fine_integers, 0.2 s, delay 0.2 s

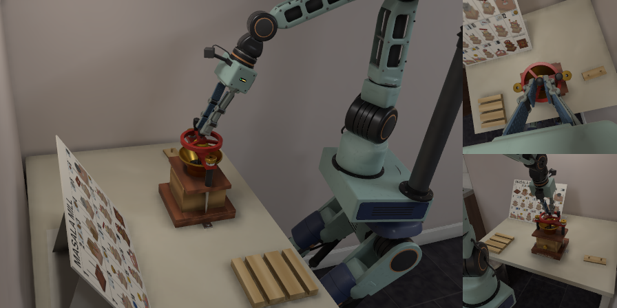R 482 7 251, 41 10 -91, 23 -97 0, 20. Camera 648 1057 783, -19 -85 -50, -98 16 11
48209,697,25144,-29981,-3458,-6666,1955

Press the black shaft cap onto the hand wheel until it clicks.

48209,708,24101,-29987,-3469,-6674,916
